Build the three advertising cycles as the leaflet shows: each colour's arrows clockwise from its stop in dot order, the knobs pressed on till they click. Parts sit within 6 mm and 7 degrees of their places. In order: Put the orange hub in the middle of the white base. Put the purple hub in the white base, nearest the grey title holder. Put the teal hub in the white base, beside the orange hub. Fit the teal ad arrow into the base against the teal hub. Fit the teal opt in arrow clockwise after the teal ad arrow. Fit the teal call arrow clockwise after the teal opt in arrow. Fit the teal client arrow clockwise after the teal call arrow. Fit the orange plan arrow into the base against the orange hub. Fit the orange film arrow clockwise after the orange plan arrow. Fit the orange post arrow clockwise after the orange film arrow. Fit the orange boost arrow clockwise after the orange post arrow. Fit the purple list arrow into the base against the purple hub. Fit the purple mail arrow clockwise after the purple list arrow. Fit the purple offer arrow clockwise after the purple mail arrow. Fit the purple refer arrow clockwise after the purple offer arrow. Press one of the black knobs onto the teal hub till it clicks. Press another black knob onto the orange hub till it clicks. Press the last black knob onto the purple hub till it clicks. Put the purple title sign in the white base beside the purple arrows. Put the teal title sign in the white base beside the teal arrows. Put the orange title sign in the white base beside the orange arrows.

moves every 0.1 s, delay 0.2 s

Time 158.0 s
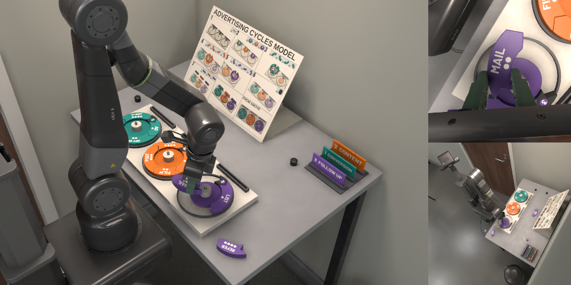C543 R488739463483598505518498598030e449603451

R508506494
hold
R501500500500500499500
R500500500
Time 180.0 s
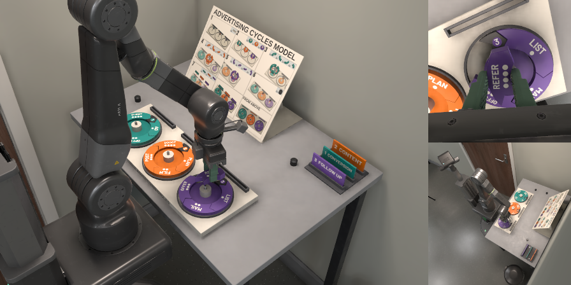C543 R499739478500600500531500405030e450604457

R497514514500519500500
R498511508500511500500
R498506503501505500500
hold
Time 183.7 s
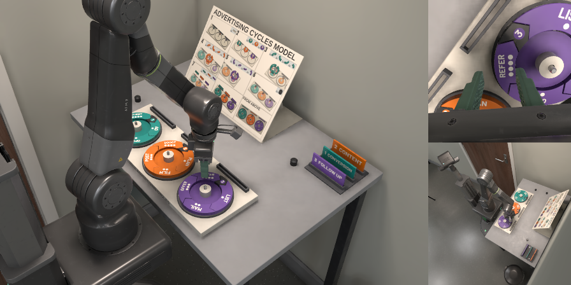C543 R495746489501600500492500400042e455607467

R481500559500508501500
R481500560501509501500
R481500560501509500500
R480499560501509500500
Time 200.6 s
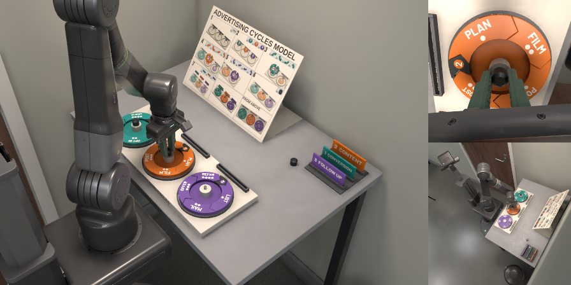C543 R468745505500600501437500422021e441605468

R500497499500500500513
hold
hold
hold
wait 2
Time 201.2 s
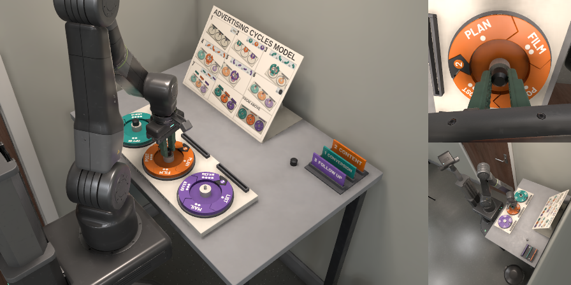C543 R468744505500600500438500422031e441605468

R500499500
R500491500
R500483500
R500486499
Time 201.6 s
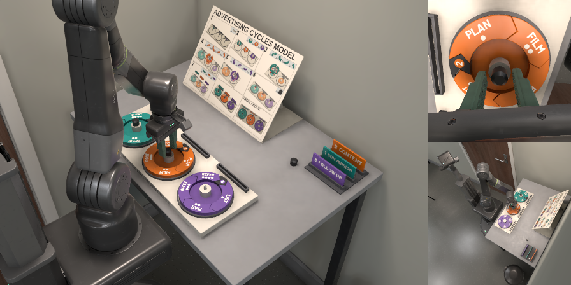C543 R468743505500600500437500422034e440605467

R502494499500500500506
R509499500
R519500501
R534500501
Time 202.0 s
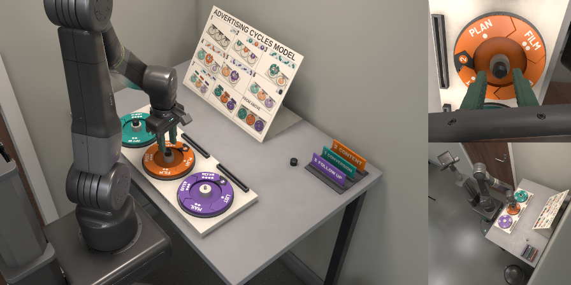C543 R468739504500600501437500422034e439604461

R548500501
R556500501
R559500501
R559500501
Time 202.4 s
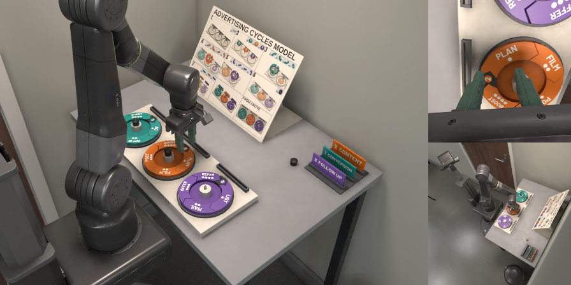C543 R484739505499600501437500422040e445605466

R559500501
R558499501
R558499501
R559500501
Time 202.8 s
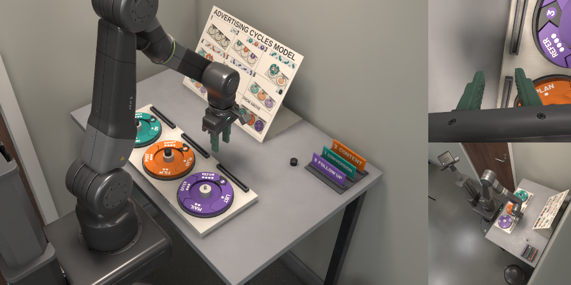C543 R509739506499600501437500422040e458609472

R559500501
R558499501
R557501501
R556509501
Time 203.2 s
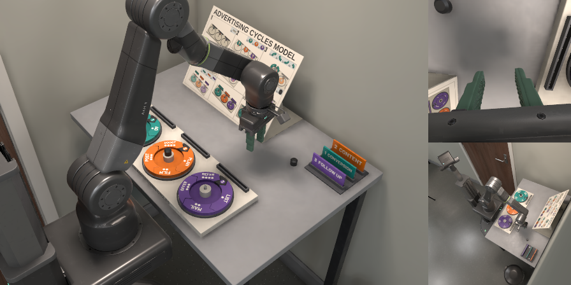C543 R534739506499600501437500422040e473615477

R552516501
R540516501
R525511500
R511505500
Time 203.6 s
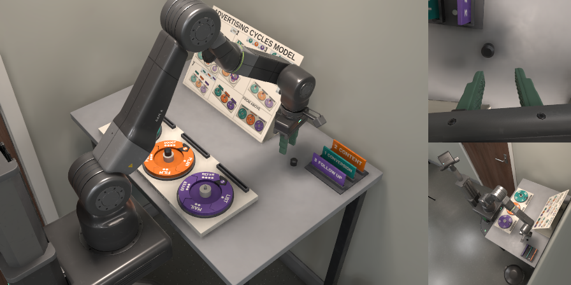C543 R558744507499600500437500422040e489625481

hold
hold
hold
hold
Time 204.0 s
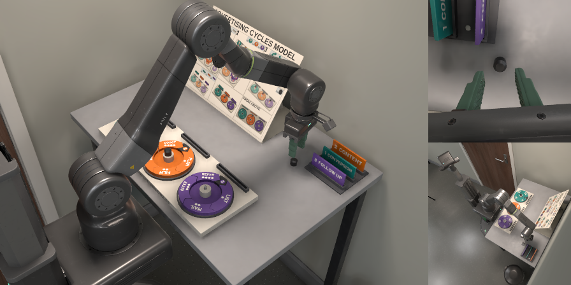C543 R562746507500600500437500422040e494629482

hold
R498499500
hold
R498499500
hold
R499499500
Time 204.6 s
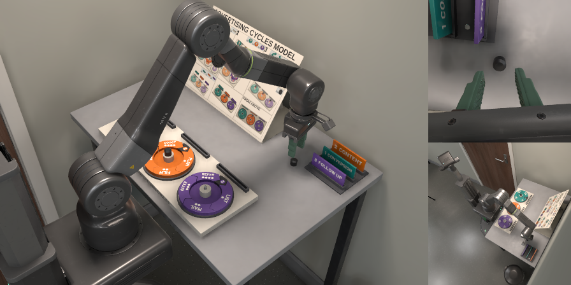C543 R562746507500600500437500422040e494629482

R499500500
R499506500
R499513500
R499519500
R499521499
R499519499
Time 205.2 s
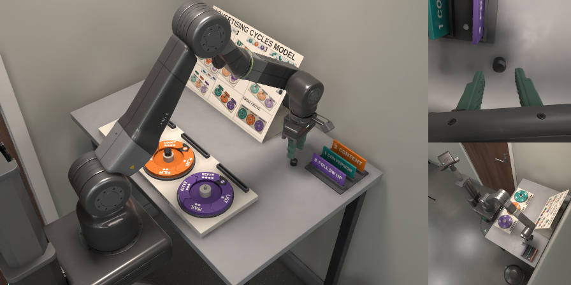C543 R562749507500600500437500422040e495630483

R499514499
R499508500
R499503500
hold
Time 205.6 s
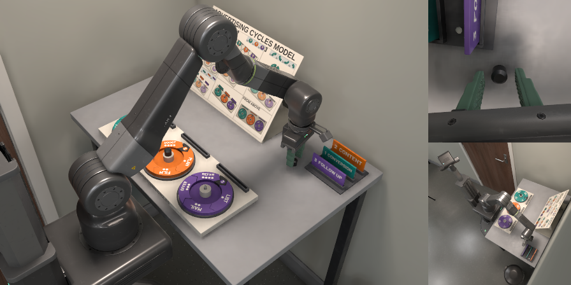C543 R562757507500600500437500422040e498634485

hold
R499500500500500500460
hold
hold
hold
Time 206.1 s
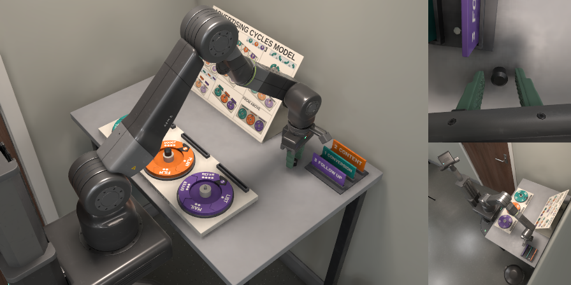C543 R562758507500600500437500422040e499635485

hold
hold
hold
hold
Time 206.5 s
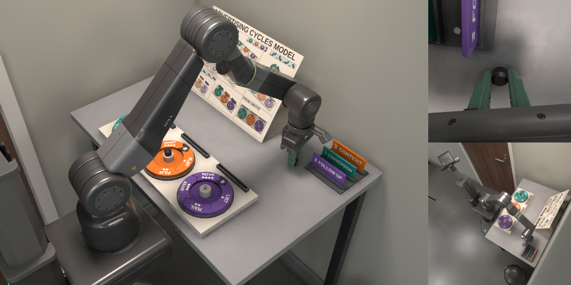C543 R562758507500600500437500422021e499635485

R499489499
R498478499
R492465495
R483460491
R469467483
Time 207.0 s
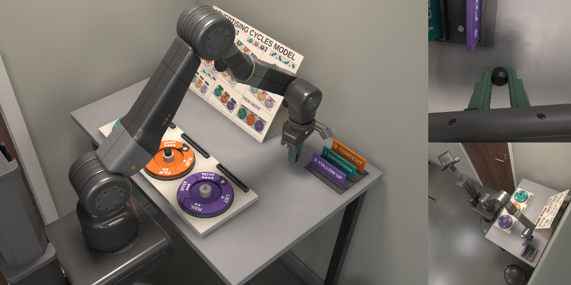C543 R561752507500600501437500422021e497632484

R457481477
R450492473
R448497472
R448499472
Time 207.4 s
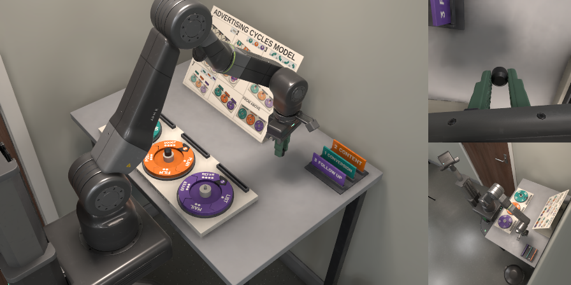C543 R547740499500600501437501422021e484621476

R448500472
R448500472
R448499472
R449499472
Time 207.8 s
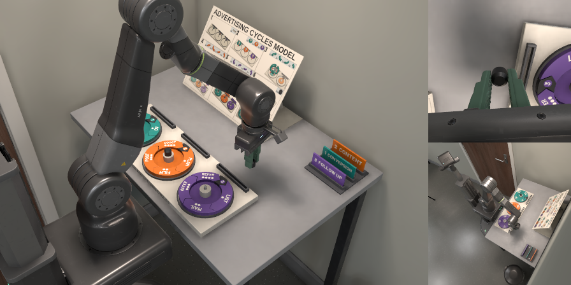C543 R525740487500600501438500422021e471612468

R451499473
R458500477
R466500482
R476500487
